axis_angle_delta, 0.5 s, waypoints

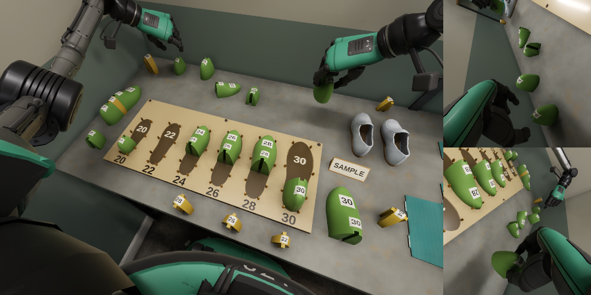R 585 -73 120, 34 4 -94, -13 99 0, 16, tips 15 25 124, 15 67 125, 7 45 63, -10 42 56, -22 41 51. L 660 416 88, 50 6 -86, -13 99 0, 29, tips 15 -16 124, 16 -77 126, 6 -43 74, -10 -41 66, -22 -39 60. Base. Head 20 51. Camera 124 26 467, 48 22 -85, 34 -94 -4

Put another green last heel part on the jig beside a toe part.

right position: -10.5 7.3 0.0; rotation: 0.03 0.14 -0.99 3.0; gripper: 0.0; thumb: 0.2 2.3 -0.8; index: 0.4 -2.3 -0.8; middle: 0.0 0.0 0.0; ring: -0.1 0.1 -0.1; little: 0.0 0.0 0.0
left position: 0.6 0.0 -0.4; rotation: 0.64 -0.62 0.46 1.1; gripper: 2.9; middle: 0.0 0.0 0.0; ring: 0.0 0.0 0.0; little: 0.0 0.0 0.0
base: 0.0 0.0 0.0
head: 0.0 -0.1
